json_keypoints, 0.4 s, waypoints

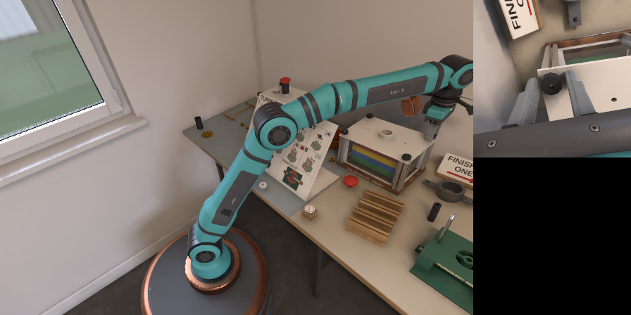R 869 -351 170, 1 1 -100, -99 -15 -2, 34. Base. Camera -32 -697 754, 33 73 -60, 85 -51 -15
{"arm": {"points": [867.8, -352.5, 290.1, 896.3, -347.0, 170.6, 842.5, -355.4, 169.7]}, "base": [0.0, 0.0, 0.000]}

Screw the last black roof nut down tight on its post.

{"arm": {"points": [868.4, -353.0, 290.8, 887.8, -330.9, 171.3, 851.9, -371.9, 170.3]}, "base": [0.0, -0.2, 0.000]}
